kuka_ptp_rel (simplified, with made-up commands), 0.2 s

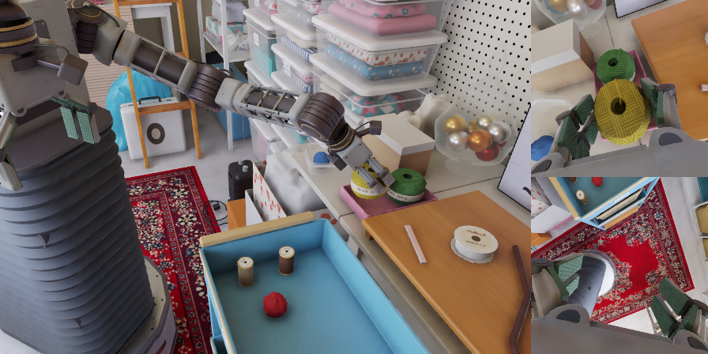R joints 122 57 -95 112 -66 103 -123, 466 -223 344, 0 0 -100, 0 -100 0, 112. L joints 58 23 -46 66 12 -88 69, 808 316 94, 47 47 -75, 71 -71 0, 76. Torso joints 224. Camera 912 -509 620, -35 75 -56, 91 42 0

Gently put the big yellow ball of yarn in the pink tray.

L: PTP_REL {A1 -0.38, A2 0.43, A3 0.18, A4 -0.12, A5 0.04, A6 0.65, A7 -0.17}
L: GRIP(75.0)
